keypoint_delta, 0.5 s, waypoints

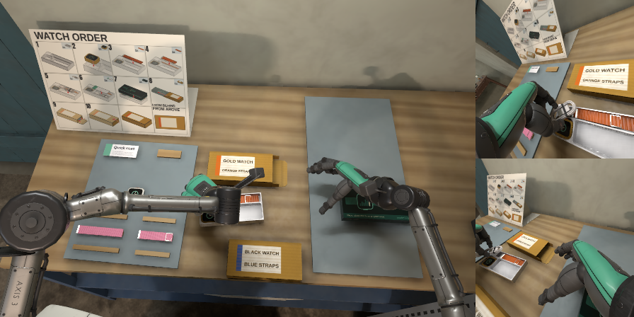R 184 798 337, -63 77 -10, -15 1 99, 95, tips 15 -8 124, 21 101 125, 4 102 125, -12 102 122, -28 99 105. L -94 841 329, -1 100 1, 68 1 -74, 15, tips 15 -24 125, 15 -63 126, 6 -45 62, -10 -43 56, -22 -41 51. Base. Camera 907, -2 88 47, 100 2 0

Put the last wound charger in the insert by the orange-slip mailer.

R500500500499500504500500496t500500500i500500500m500501500r500501500l499502499 L549500489485499508519500493t501483496i502516495m500500500r500500500l500500500 B500500500
